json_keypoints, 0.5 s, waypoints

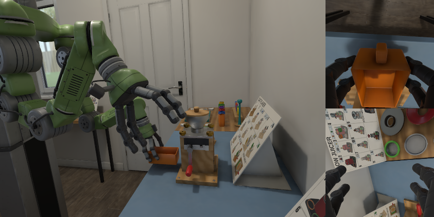R 513 -429 329, 52 -27 -81, -71 38 -59, 112, tips 18 -64 147, 18 63 147, -18 63 147, -18 -64 147. L 470 30 63, 29 -7 -95, 22 97 0, 73, tips 19 46 147, 18 -43 147, -18 -43 147, -18 45 147. Base. Camera 544 -840 466, -3 98 -21, 100 1 -8
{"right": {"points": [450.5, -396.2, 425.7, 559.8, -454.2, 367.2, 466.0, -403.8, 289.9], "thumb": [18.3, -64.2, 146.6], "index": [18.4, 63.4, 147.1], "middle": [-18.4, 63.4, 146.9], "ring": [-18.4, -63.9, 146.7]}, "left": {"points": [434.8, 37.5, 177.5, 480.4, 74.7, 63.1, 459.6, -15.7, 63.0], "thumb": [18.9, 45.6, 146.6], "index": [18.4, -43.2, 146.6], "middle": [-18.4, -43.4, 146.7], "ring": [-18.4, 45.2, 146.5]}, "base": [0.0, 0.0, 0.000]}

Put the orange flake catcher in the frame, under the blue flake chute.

{"right": {"points": [451.6, -396.5, 425.1, 561.0, -454.5, 366.6, 466.9, -404.0, 289.2], "thumb": [18.0, -64.3, 146.6], "index": [18.4, 63.7, 147.0], "middle": [-18.4, 63.7, 146.8], "ring": [-18.4, -64.3, 146.6]}, "left": {"points": [444.4, 32.9, 169.4, 490.2, 61.3, 55.3, 470.0, -14.2, 55.2], "thumb": [18.8, 23.7, 143.8], "index": [18.4, -6.4, 137.8], "middle": [-18.4, -6.4, 137.9], "ring": [-18.4, 5.2, 136.6]}, "base": [0.0, 0.2, 0.000]}
